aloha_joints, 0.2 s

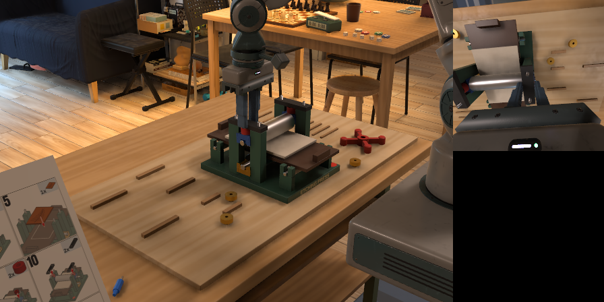R joints 33 34 55 115 -36 51 41, 500 77 162, 0 0 -100, -1 100 0, 24. Torso joints 542. Base. Camera -227 935 615, 61 -67 -42, -74 -67 -2
[0.581, 0.587, 0.964, 1.999, -0.629, 0.883, 0.720, 0.22, 0.542, 0.000, 0.000, 0.000]

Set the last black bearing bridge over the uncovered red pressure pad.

[0.581, 0.586, 0.964, 1.999, -0.629, 0.883, 0.719, 0.35, 0.542, 0.000, 0.000, 0.000]
